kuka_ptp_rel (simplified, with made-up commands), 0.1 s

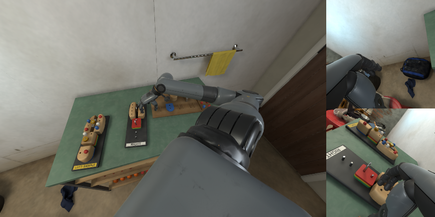R joints -22 67 9 126 81 -58 -26, 432 -348 103, 0 0 -100, 71 71 0, 64, tips 17 7 124, 27 87 125, 6 87 125, -13 40 67. L joints -10 63 45 133 75 -98 20, 414 443 356, 0 0 -100, -100 0 0, 96, tips 17 13 122, 29 -106 123, 6 -107 125, -18 -107 121. Torso joints 660. Base. Head -52 50. Camera 97 -61 630, 39 -51 -77, -79 -61 0

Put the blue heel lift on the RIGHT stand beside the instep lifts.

R: PTP_REL {A1 -2.25, A2 -0.77, A3 3.58, A4 -2.78, A5 3.23, A6 -1.66, A7 -5.14}
R: GRIP(63.9)
